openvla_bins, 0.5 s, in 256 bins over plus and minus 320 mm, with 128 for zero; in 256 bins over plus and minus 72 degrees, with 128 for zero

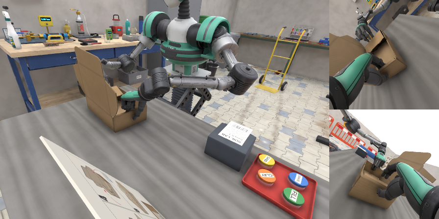R -277 -96 787, 37 93 -6, 52 -26 -82, 42, tips 16 18 124, 24 75 125, 6 75 126, -10 40 66, -22 39 60. L -123 24 681, -25 84 47, 69 50 -53, 4, tips 14 -38 124, 23 -56 125, 6 -57 125, -10 -42 56, -22 -42 51. Base. Camera 409, 7 -87 -49

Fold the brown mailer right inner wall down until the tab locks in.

127 128 130 130 127 129 92 128 127 128 128 125 128 128 125 128 128 128 128 128 128 128 128 128 128 128 128 128 0 128 128 128 128 128 128 128 128 128 128 128 128 128 128 128 128 128 128
